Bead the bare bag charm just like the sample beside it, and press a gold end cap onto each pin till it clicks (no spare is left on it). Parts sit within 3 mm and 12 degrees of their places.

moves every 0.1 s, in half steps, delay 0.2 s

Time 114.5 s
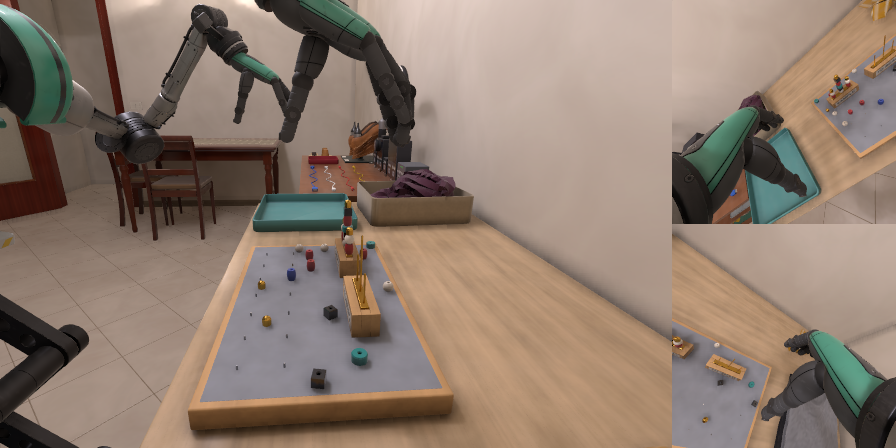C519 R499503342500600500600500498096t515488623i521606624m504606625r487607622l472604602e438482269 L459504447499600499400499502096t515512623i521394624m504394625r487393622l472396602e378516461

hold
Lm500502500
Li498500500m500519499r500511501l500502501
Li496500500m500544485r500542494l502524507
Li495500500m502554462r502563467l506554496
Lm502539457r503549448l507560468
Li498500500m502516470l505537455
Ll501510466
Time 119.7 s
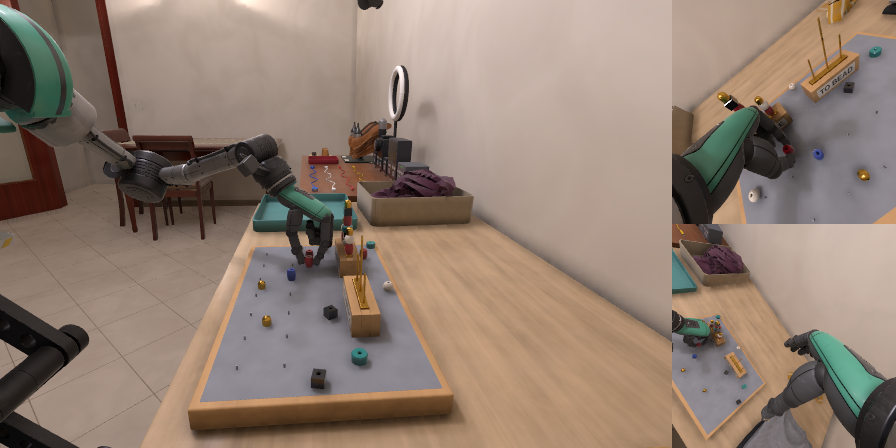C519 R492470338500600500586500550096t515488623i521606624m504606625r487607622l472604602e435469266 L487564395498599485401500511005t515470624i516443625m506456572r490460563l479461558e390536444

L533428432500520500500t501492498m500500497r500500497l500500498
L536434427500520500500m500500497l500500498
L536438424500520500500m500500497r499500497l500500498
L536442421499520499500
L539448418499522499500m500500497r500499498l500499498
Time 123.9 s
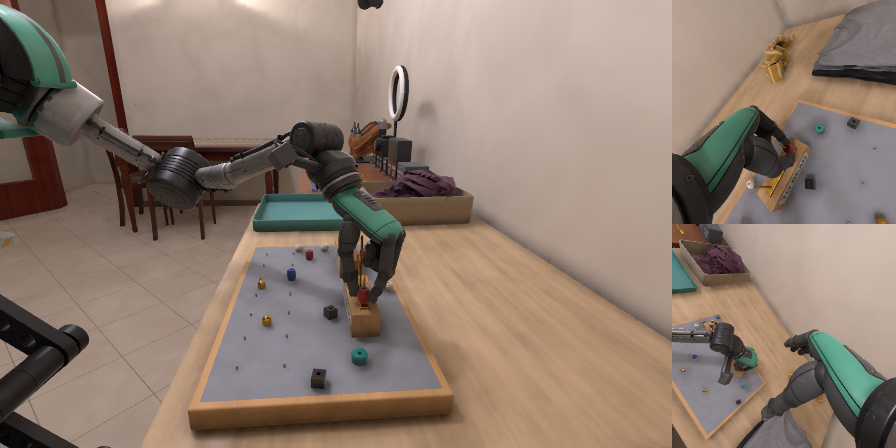C519 R492470338500600500586500550096t515488623i521606624m504606625r487607622l472604602e435469266 L508557350492599487414500552005t515469624i516442626m507455563r490457556l478458551e423531414

L500500500t500496499i501505499
Lt499500500i500501500
Lt500501500i500499500
Lt501501500i500498500
L499490501t501502500i500498500
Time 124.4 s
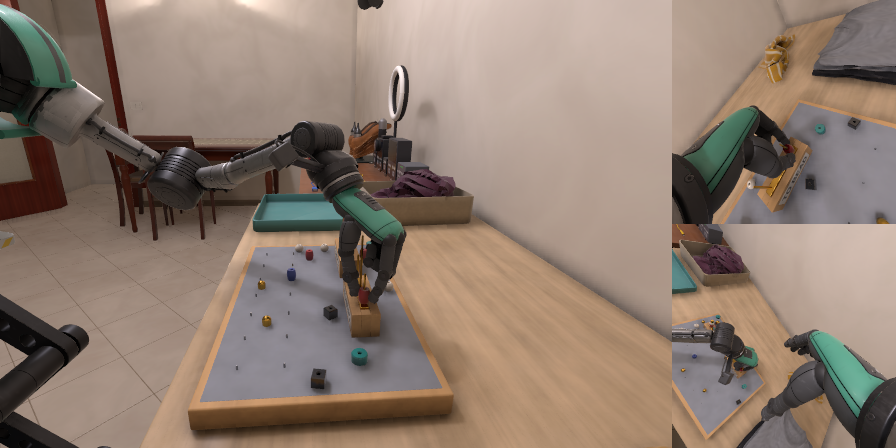C519 R492470338500600500586500550096t515488623i521606624m504606625r487607622l472604602e435469266 L508557350492599487414500552007t515470624i516442626m507455563r490457556l478458551e423531414

L499476501t500503500i499497500
L500452500t500508500i499490499m500502503r500502503l500501503
L500432500i500490499m500502505r500501503
L501418504501500499500t500503500i500492500m500501507r500502506l501502506
L504416513503500497500i500497500m500500506r500501504
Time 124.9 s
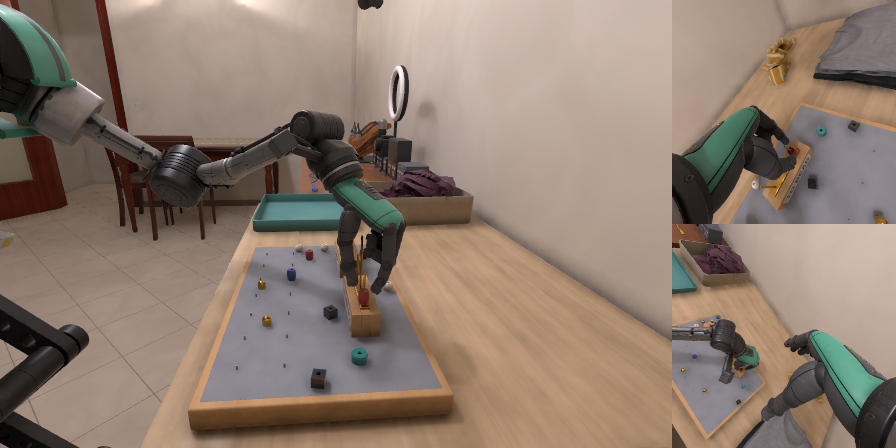C519 R492470338500600500586500550096t515488623i521606624m504606625r487607622l472604602e435469266 L508550351492599487414500552016t515476624i515434626m507456565r490458558l478459552e425528414

L514440533506500497500m500499506r500500503l500500503
L523472552509500498500m500500502r500500502l500500502
L531512567509500495500m500500502r500500502
L533542572510500493500r500500502
L531564567510500493500r500500502l500500501
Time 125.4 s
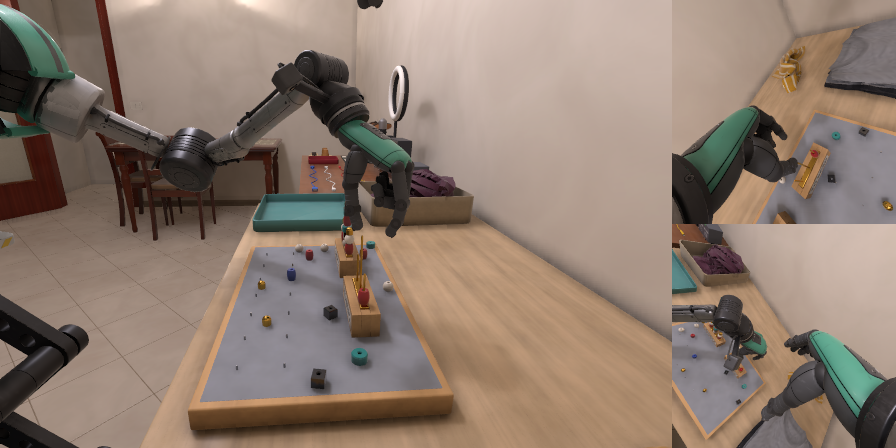C519 R492470338500600500586500550096t515488623i521606624m504606625r487607622l472604602e435469266 L511535357495599491414500552020t515478624i515429625m507457573r490459563l478460558e429522416

L527574556509500495500r500501501
L519578539507500496500r500501501
L512572525
L505556514
L503538506
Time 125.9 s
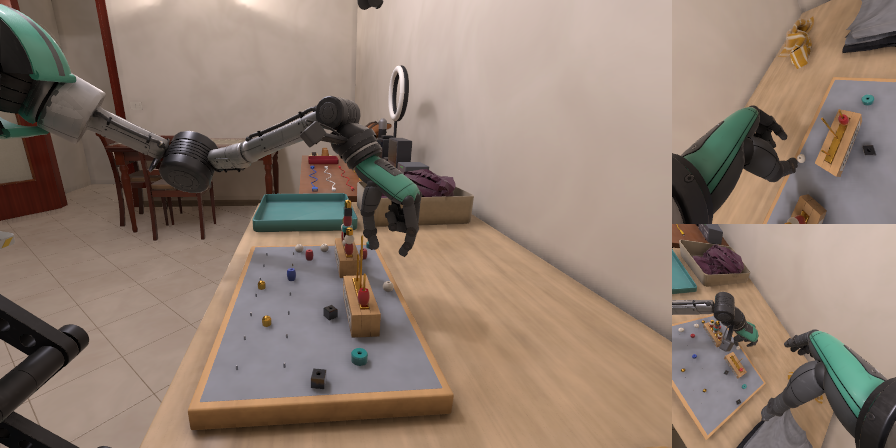C519 R492470338500600500586500550096t515488623i521606624m504606625r487607622l472604602e435469266 L519554374499600500415499552020t515478624i515429625m507457574r490460566l478461559e425525420

L500522500
L499512499
L499506499
hold
hold
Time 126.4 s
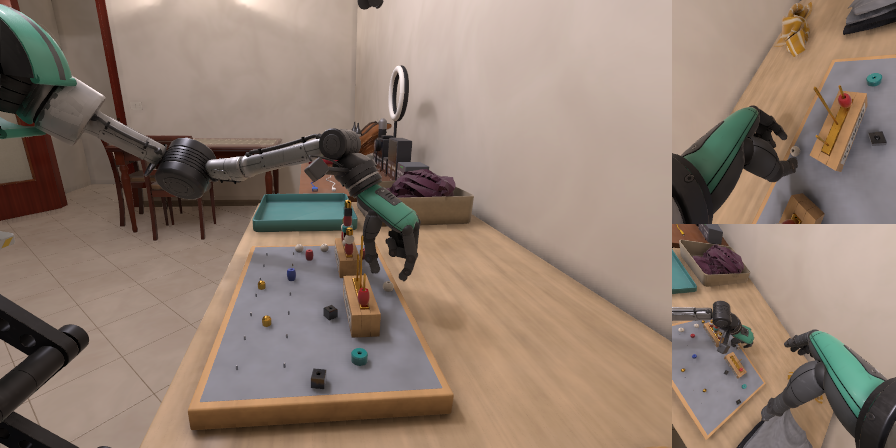C519 R492470338500600500586500550096t515488623i521606624m504606625r487607622l472604602e435469266 L520562376500600500414500552020t515478624i515429625m507457574r490460566l478461559e423527420

hold
hold
L499510501t500495500i500505500
L499522501
L499524501t500495500i500505500
L500518500t500496500i500505500
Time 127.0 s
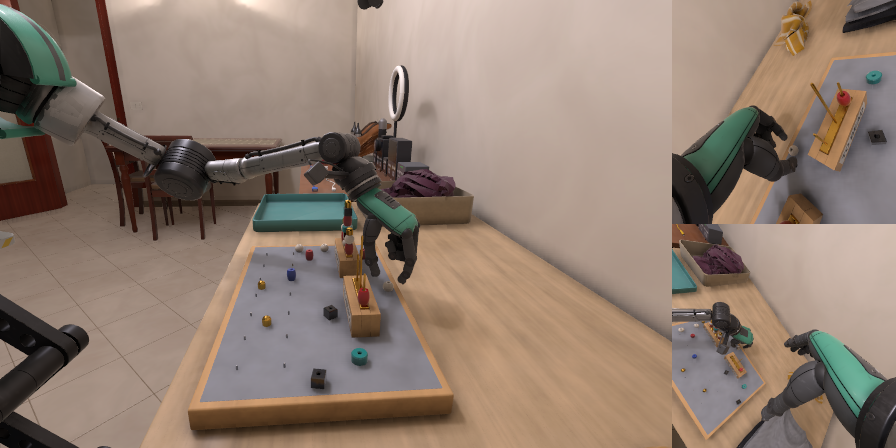C519 R492470338500600500586500550096t515488623i521606624m504606625r487607622l472604602e435469266 L520564376500600500414500552016t515475624i515432625m507457574r490460566l478461559e423528420

L500512500t500496500i500505500
L500506500t499496500i500505500
Lt499496500i500505500
Lt499500500i500502500
Lt501496499i501505499r500500499l501500500
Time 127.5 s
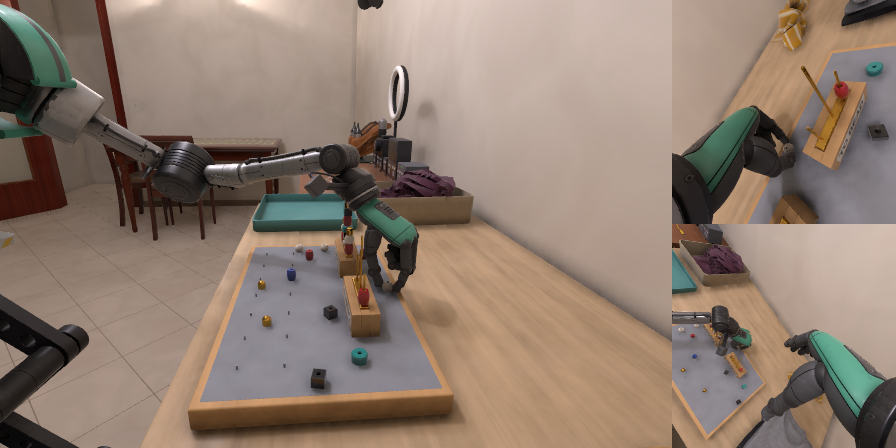C519 R492470338500600500586500550096t515488623i521606624m504606625r487607622l472604602e435469266 L520567376500600500414500552006t515469625i515439626m507457574r490460566l478461559e423529420

L500498500t501491497i501509497m500500497r500500497l501500498
L500488500
L499470499t501490498i501509497m500500497r500500497l501500497
L496444496501502499500m500500497r500500497
L493424490501504499500m500500497r500500497l500500498
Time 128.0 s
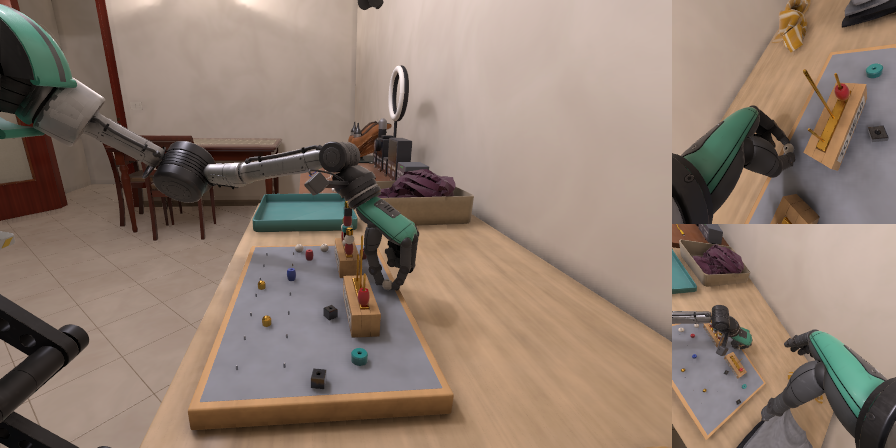C519 R492470338500600500586500550096t515488623i521606624m504606625r487607622l472604602e435469266 L520565376500600500414500552005t515468624i516440625m507457571r490460563l479460557e423528420

L487412477500506500500m500500497r500500497l500500498
L482412462500508500500
L475418449500510500500m500500497r500499497l500499498
L470428441500512500500
L466446431500514500500m500500497l500499498
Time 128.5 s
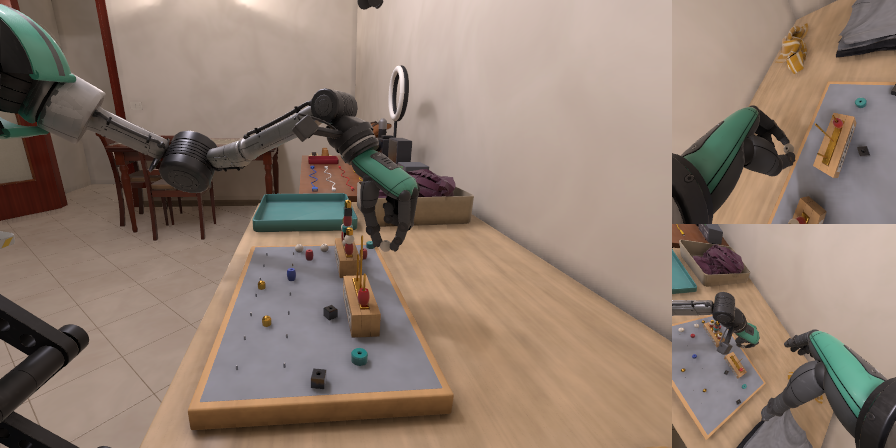C519 R492470338500600500586500550096t515488623i521606624m504606625r487607622l472604602e435469266 L517545369501600500417500556005t515468625i516440625m507457567r490460559l479460554e426524420

L465466429499512501500m500499498r500499498l500499498
L470498441499510501500
L481526458500508500500
L490536477t502490497m500499499r499498499
L495532491500502500500
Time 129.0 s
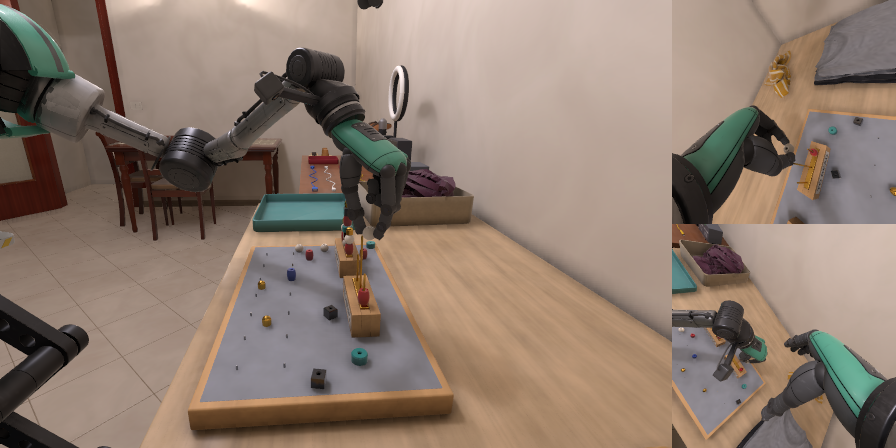C519 R492470338500600500586500550096t515488623i521606624m504606625r487607622l472604602e435469266 L508536353501600500424500565005t515468625i516440625m507456564r490458556l478459551e429522415

L497522497
L500512500
L500506500
hold
hold
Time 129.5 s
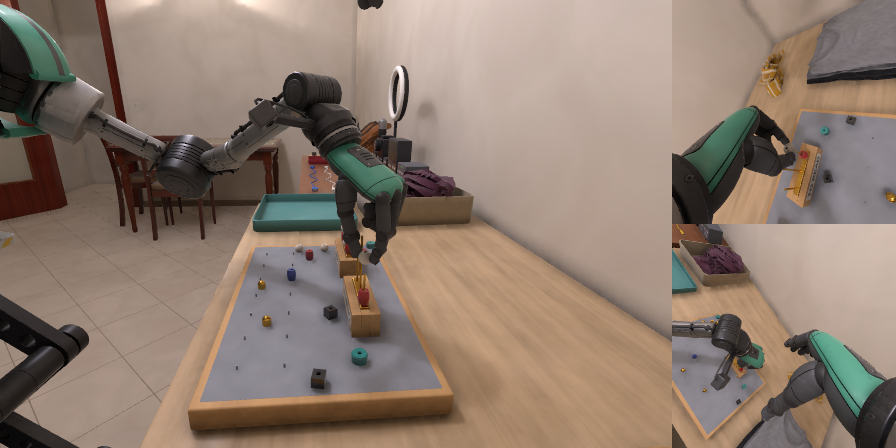C519 R492470338500600500586500550096t515488623i521606624m504606625r487607622l472604602e435469266 L508543350501600500425500566006t516468624i516440626m507455563r490457556l478458551e427525414

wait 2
L501508501
L501516501
L501520501
L501520501
L500522500
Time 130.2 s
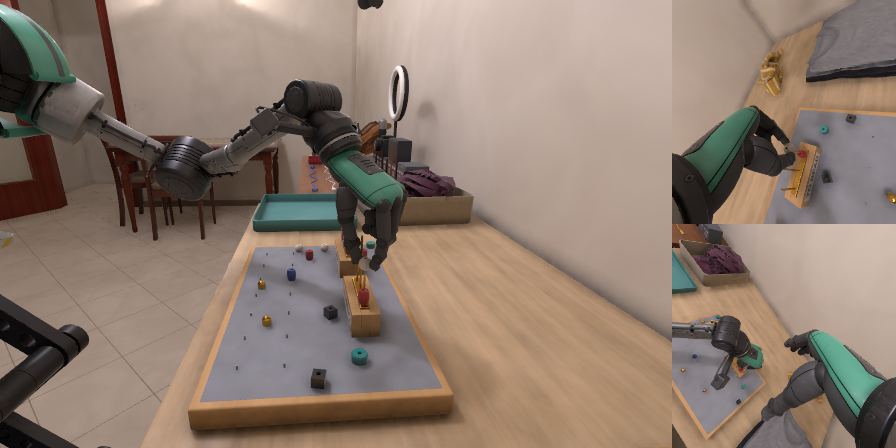C519 R492470338500600500586500550096t515488623i521606624m504606625r487607622l472604602e435469266 L508545350501600500425500566006t516468624i516440626m507455563r490457556l478458551e427526414

L499524501
L499524501
L500518500
L499510499
L499504499
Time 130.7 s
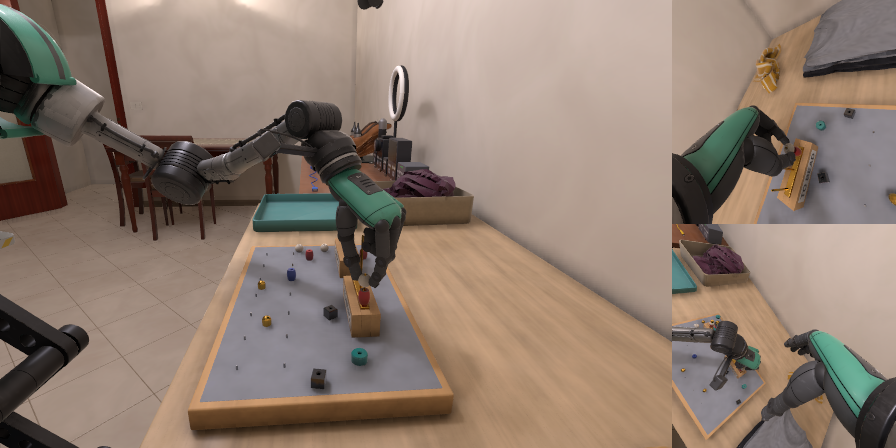C519 R492470338500600500586500550096t515488623i521606624m504606625r487607622l472604602e435469266 L508552351501600500425500566006t516468624i516440626m507455563r490457556l478458551e425528414

hold
hold
Lt500493498i501507498
L500500500t500498499i500502499
Lt500501500i500499500
L500498500t500501500i500499500
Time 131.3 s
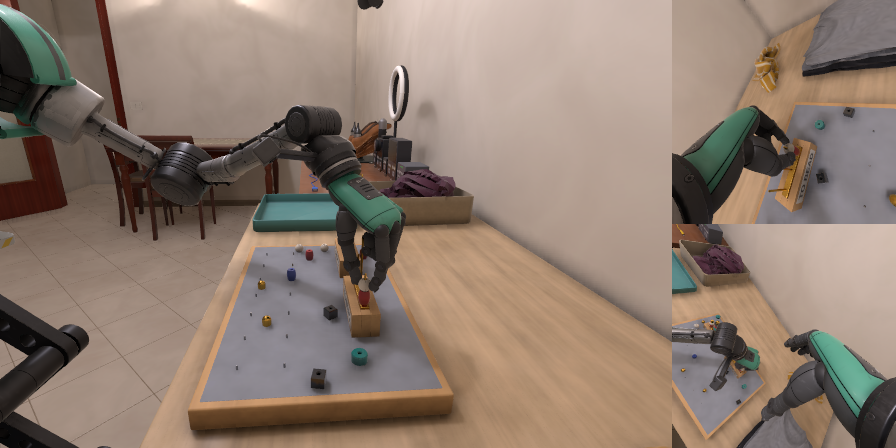C519 R492470338500600500586500550096t515488623i521606624m504606625r487607622l472604602e435469266 L508553351501600500425500566006t515468625i516440626m507455563r490457556l478458551e425529414

L500488500t501501500i500498500
L500474500t500502500i499498500e508486506
L497452500t500505500i499494500m500500502r500501501l500501501
L497432503t500507500i500492500m500499504r500501502l501502503
L491428519499494501500t500505500m499501505r500502506l501502505
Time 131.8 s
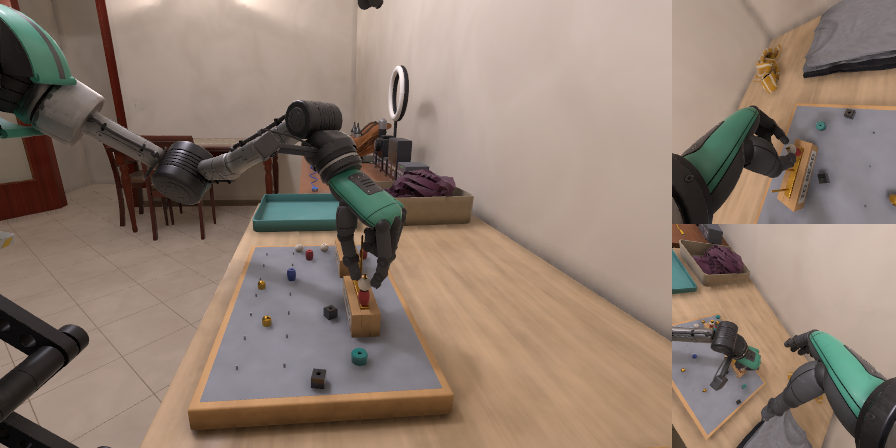C519 R492470338500600500586500550096t515488623i521606624m504606625r487607622l472604602e435469266 L508550351501600500425500566009t516470625i515437626m507455563r490457556l478458551e426527414

L483436540496488504500m499502507r500501504
L474456567496482504500m500502507r500501507
L465476586493480504500m500501504l500500502
L460494596493480504500m500500502r500501503
L462508597494480505500m500500501r500500502l500500502
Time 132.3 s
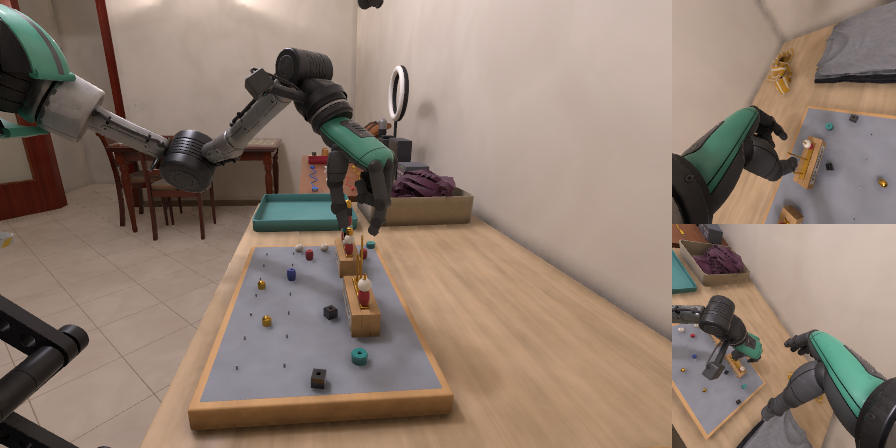C519 R492470338500600500586500550096t515488623i521606624m504606625r487607622l472604602e435469266 L503533361499600497418501558019t515477625i515429626m506457572r490460563l479461556e424525424

L462520595494480505500r500500501
L463528593496482504500m500500501l501500502
L463536590496482504500
L466542588496482504500
L468552581496482504500
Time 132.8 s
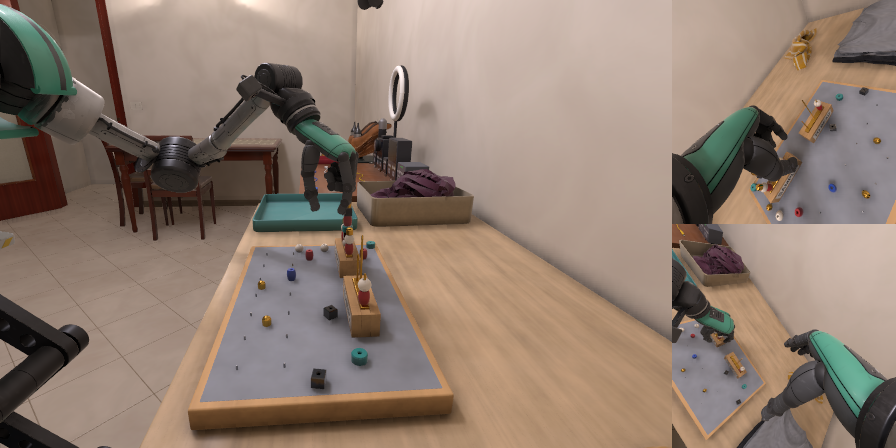C519 R492470338500600500586500550096t515488623i521606624m504606625r487607622l472604602e435469266 L493537387497600491409501541019t515477625i515429626m506457574r490460566l479461559e406529441

L470560574496484504500
L478566556497490503500
L486566535499494501500
L495556515
L498538504
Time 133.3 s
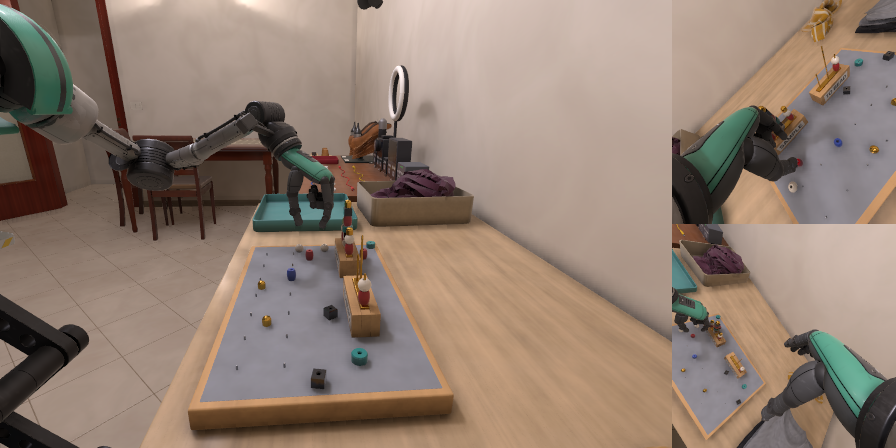C519 R492470338500600500586500550096t515488623i521606624m504606625r487607622l472604602e435469266 L486551405496599486404500529019t515477625i515429626m506457574r490460566l479461559e390530449

L500524500
L500514500
hold
hold
hold
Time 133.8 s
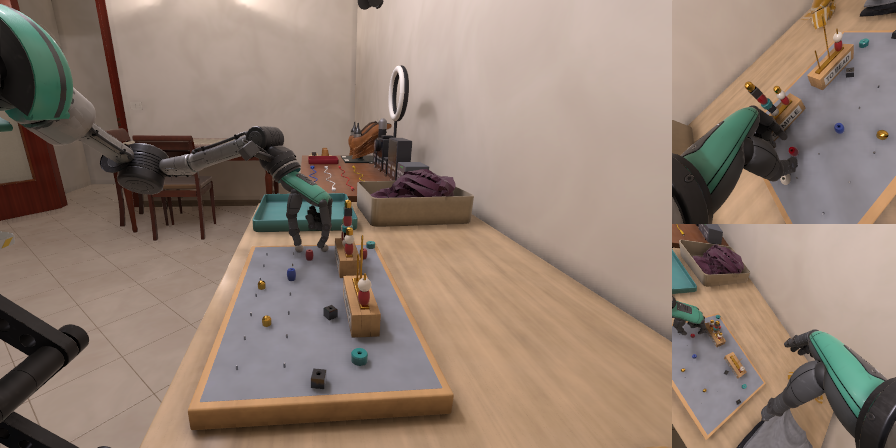C519 R492470338500600500586500550096t515488623i521606624m504606625r487607622l472604602e435469266 L485562407496599486404500528019t515477625i515429626m506457574r490460566l479461559e386533449

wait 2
L500512497t500494500i500506500
L500524497
L500526500t500495500i500506500
L500518500t499495500i500506500
L500512500t499496500i500506500
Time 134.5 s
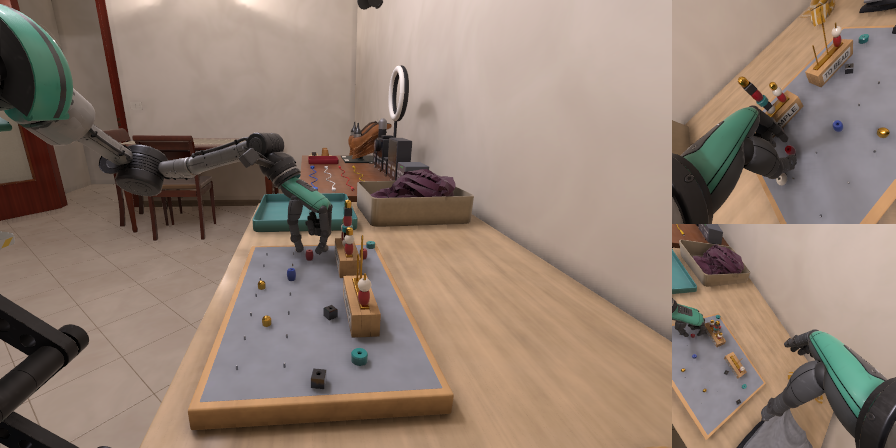C519 R492470338500600500586500550096t515488623i521606624m504606625r487607622l472604602e435469266 L485565407496599486404500528011t516471625i515435626m506457574r490460566l479461559e386534448

Lt500495500i501506500
Lt500495500i501507500
Lt501496498i501505498
Lt501492497i501509496m500500497r500500497l500500498
Lt501491497i501509496
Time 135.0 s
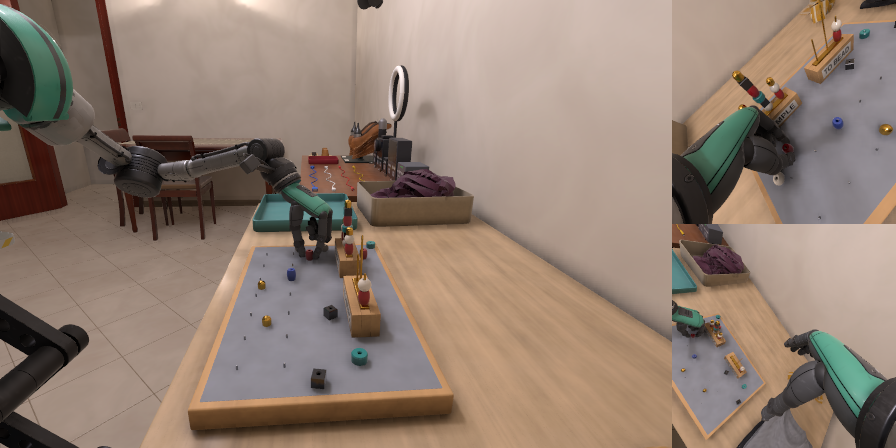C519 R492470338500600500586500550096t515488623i521606624m504606625r487607622l472604602e435469266 L485567407496599486404500528004t515468625i516440627m506457574r490460566l479461559e385534448

L500484500t501490497m500500497r500500497l501500497
L499464499m500500497r500500497
L499436499m500500497r500500497l501499498
L502414493t501491498m500500497r500500497l500500498
L514412471
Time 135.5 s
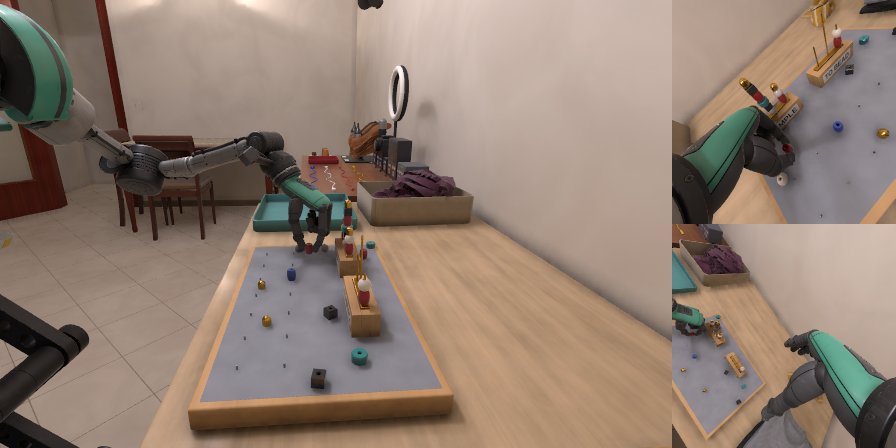C519 R492470338500600500586500550096t515488623i521606624m504606625r487607622l472604602e435469266 L485562407496599486404500528004t515467624i516441625m507457570r490460562l479461556e386533448

L529420446m500500497r500499497l500500498
L540440425
L546458414499500501500t501490497m500500497r500499498l500499498
L551474407
L550484406m500499498r500499498
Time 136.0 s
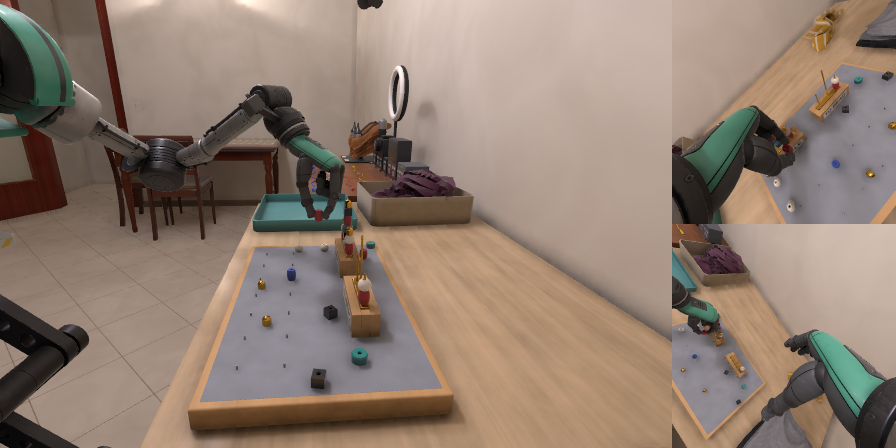C519 R492470338500600500586500550096t515488623i521606624m504606625r487607622l472604602e435469266 L492542394496599486404500528004t515468624i516441625m507456566r490459558l479460553e401529445

L548494410m500499498l500499499
L542504418
L531510439t501491498r499499499l500499499
L520514463
L509514483
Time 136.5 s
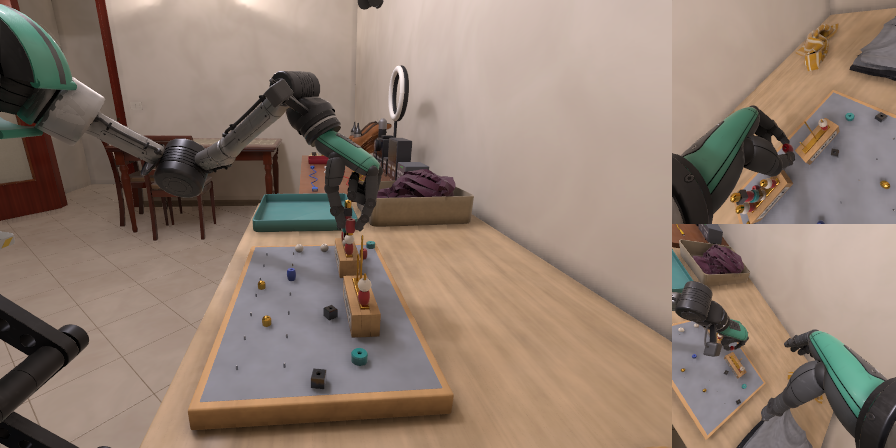C519 R492470338500600500586500550096t515488623i521606624m504606625r487607622l472604602e435469266 L505540369495599486404499528004t515467624i516441625m507455563r490458556l478459551e420528425

L503512494
hold
L500502500
hold
hold
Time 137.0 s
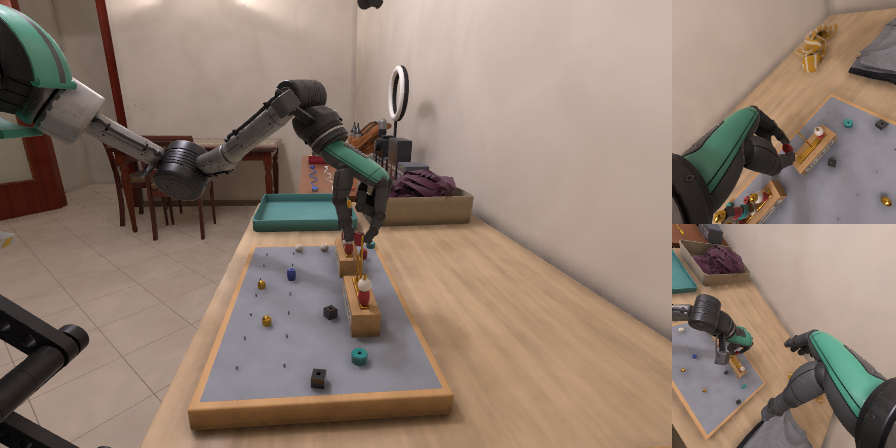C519 R492470338500600500586500550096t515488623i521606624m504606625r487607622l472604602e435469266 L507543367495599486404499528004t515467625i516441625m507455563r490458556l478458551e421529423

hold
L499508501
L497516500
L499520499
L500520500
L500522500
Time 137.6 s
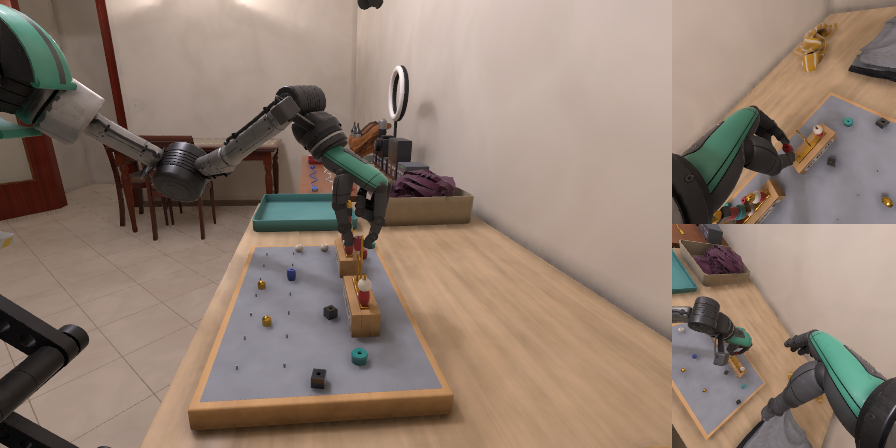C519 R492470338500600500586500550096t515488623i521606624m504606625r487607622l472604602e435469266 L507546367495599486404500528004t515467625i516441625m507455563r490458556l478458551e420530423

L500524500
L500534500
L500540500
L500534500
L499522499
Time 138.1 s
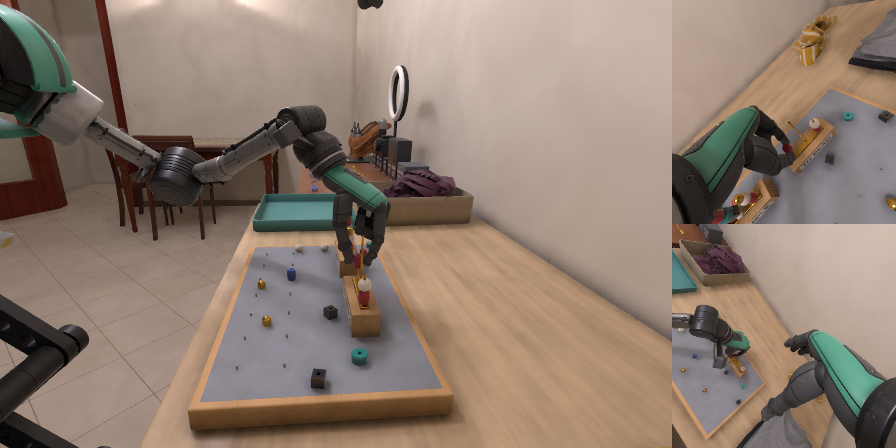C519 R492470338500600500586500550096t515488623i521606624m504606625r487607622l472604602e435469266 L507554367495599486404499528004t515467625i516441625m507455563r490458556l478458551e417533423

L499510499
L500502500
hold
hold
L500500500t500495499i500504499
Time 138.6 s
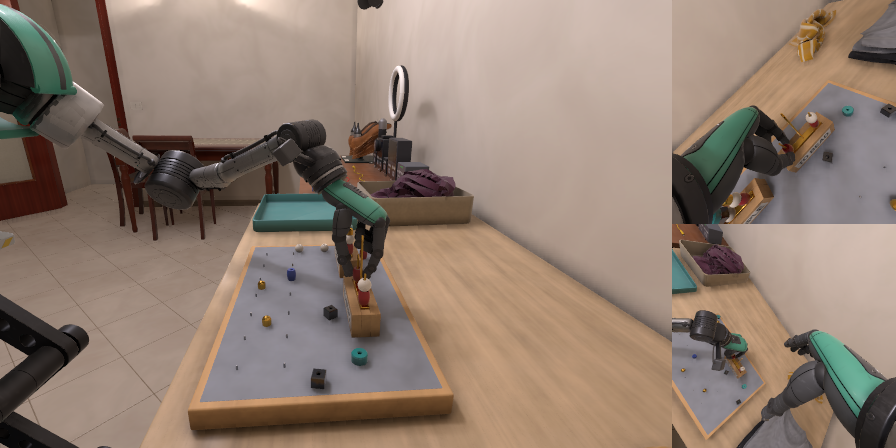C519 R492470338500600500586500550096t515488623i521606624m504606625r487607622l472604602e435469266 L507557366495599486404500528004t515467625i516441625m507455563r490458556l478458551e416534423

L500502500t499500500i500501500
Lt500501500i500499500
L500498500t501502500i500499500
L499488501t501502500i500498500
L499476501t500502500i499497500
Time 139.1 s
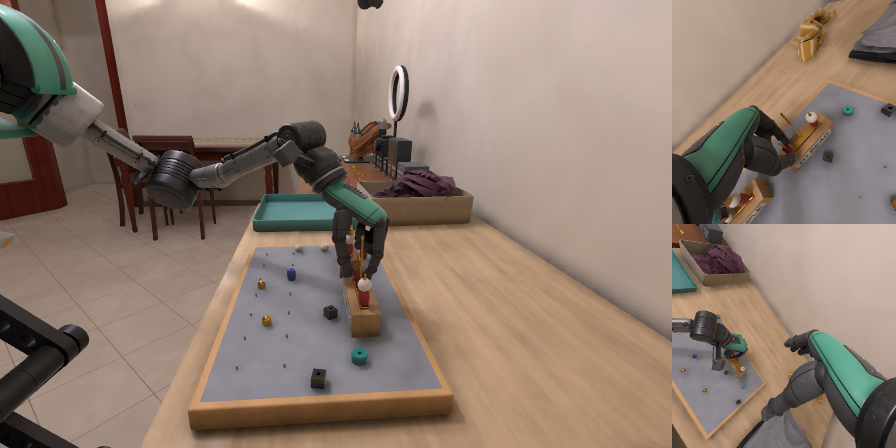C519 R492470338500600500586500550096t515488623i521606624m504606625r487607622l472604602e435469266 L507557367495599486404500528007t515469625i516439626m507455563r490458556l478458551e416534423

L495456507t500507500i500492500m500501504r500500503l500501503
L489442515501500499500i500492500r500501504
L477442537504500499500i500494500m500502505r500502507l501502506
L463450561507500499500m500500506l501501503
L455468576507500499500m499500506r500500504l500500503
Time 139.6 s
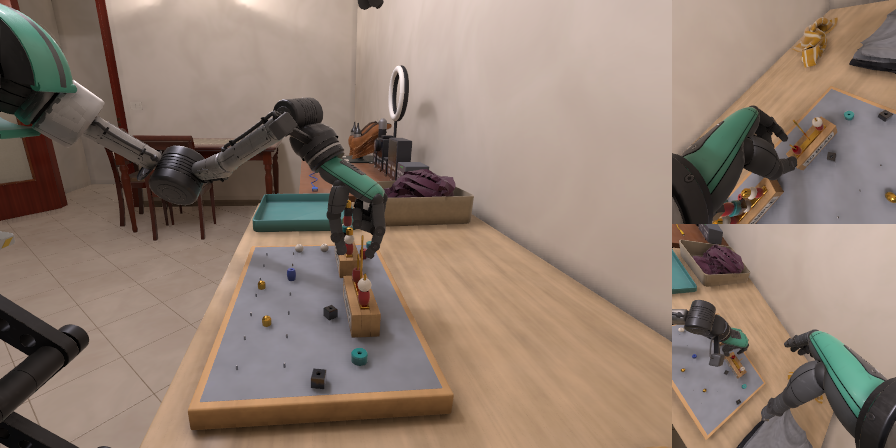C519 R492470338500600500586500550096t515488623i521606624m504606625r487607622l472604602e435469266 L504546371496599487404500528018t515476625i515430626m507457567r490459560l478460555e417531427

L452486584507500499500m499499505r500500502l500500502
L452500587507500499500m500500502r500500502
L451508586507500499500m500500502l501500501
L451518586507502499500r500500502l501500501
L452526581507502499500r500500501
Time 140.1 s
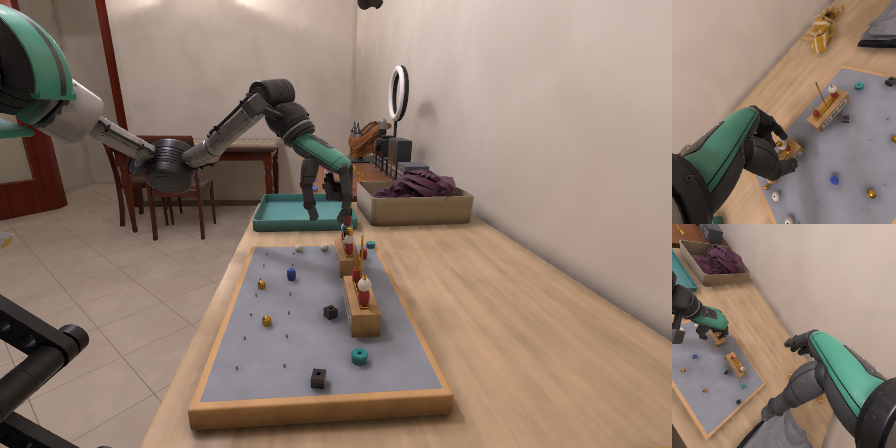C519 R492470338500600500586500550096t515488623i521606624m504606625r487607622l472604602e435469266 L493542391498600493404500527019t515477625i515429626m506457573r490459565l478460558e407529440

L455538579507500499500
L460548572507500499500
L468554557506500500500
L477554540
L488546522
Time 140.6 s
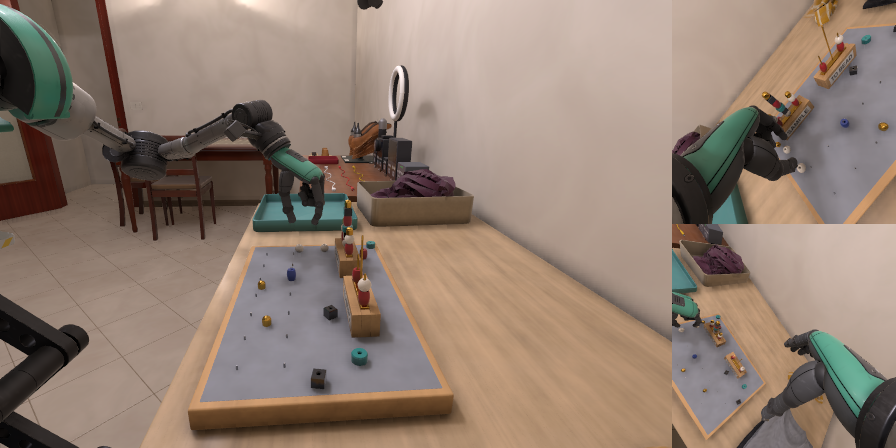C519 R492470338500600500586500550096t515488623i521606624m504606625r487607622l472604602e435469266 L480553414500600499404500528019t515477625i515429626m506457574r490459566l479460559e383525456

L497534508
L499522501
L500514500
L500506500
hold
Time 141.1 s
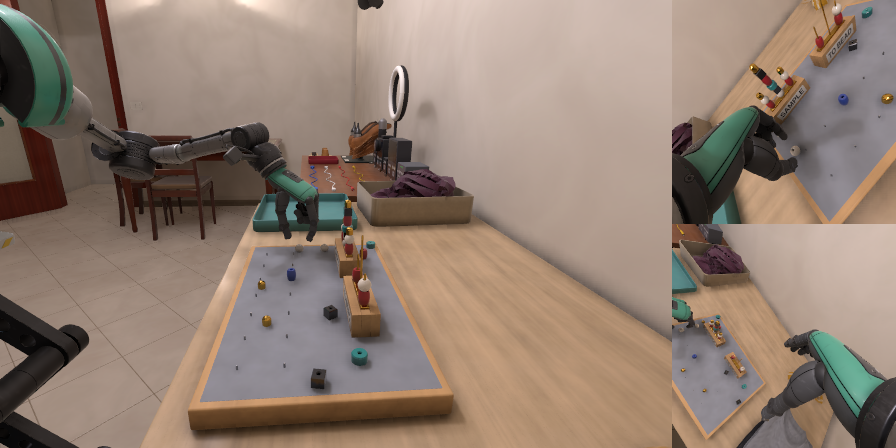C519 R492470338500600500586500550096t515488623i521606624m504606625r487607622l472604602e435469266 L479562417500600500404500528019t515477625i515429626m506457574r490459566l479460559e378526456

hold
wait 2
L500512500501500499500t500493500i500506500
L500524500
L500524500t500493500i500506500
L500516500t500494500i500506500
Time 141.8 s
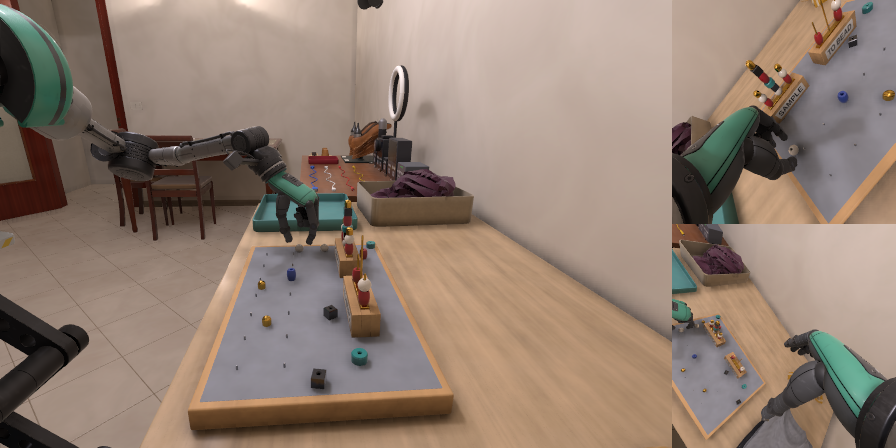C519 R492470338500600500586500550096t515488623i521606624m504606625r487607622l472604602e435469266 L479564417500600500404500528014t515474625i515432626m506457574r490459566l479460559e378526456

L499510499t500494500i500506500
L499506499t500494500i501507500
Lt500496498i500505498
Lt501492497i501509497m500500498r500500498l500500499
Lt501490496i501510496m500500497r500500497l500500497
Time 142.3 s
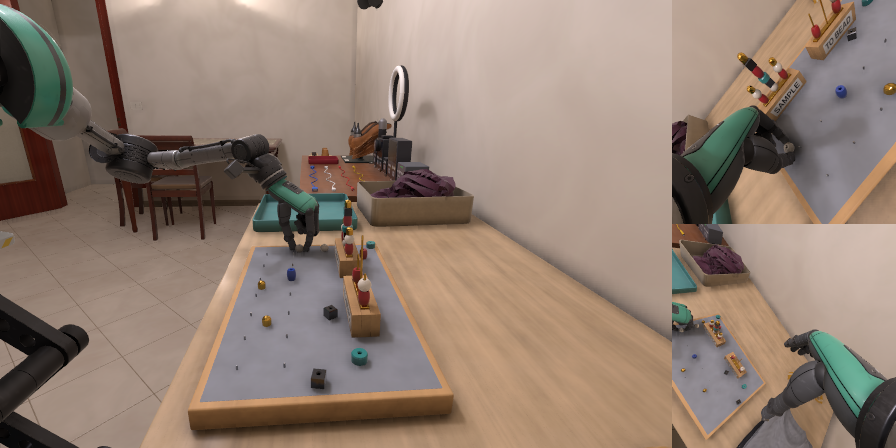C519 R492470338500600500586500550096t515488623i521606624m504606625r487607622l472604602e435469266 L479567417501600500404500528005t515467625i515438626m506457574r490459566l479460559e378528455

L500498500m500500497r500500497l501500497
L500486500t501491497m500500497r500500497
L500470497m500500497r500500497l501499498
L505446490
L512428478i501508498m500500497r500500497l500500498
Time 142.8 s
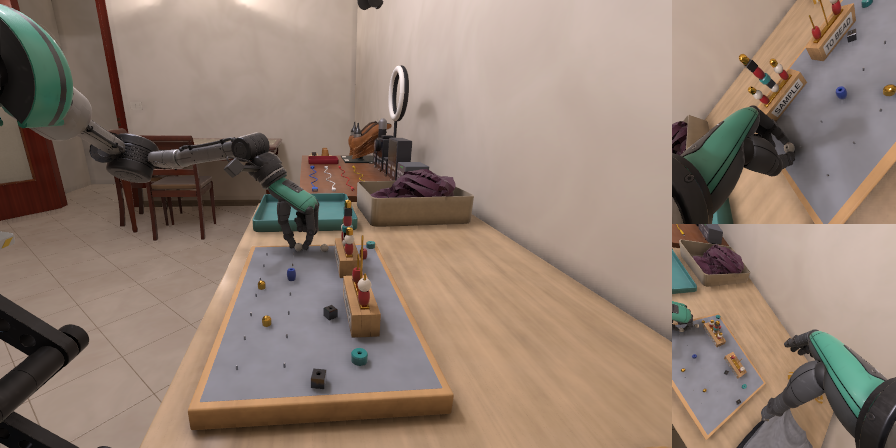C519 R492470338500600500586500550096t515488623i521606624m504606625r487607622l472604602e435469266 L479564417500600500404500528004t515467624i515439625m506456570r490460562l479460556e378527455

L523426454m500500497l500500498
L534436434
L543450423m500500497r500499497l500499498
L546460417
L546468414t501491498m500500497
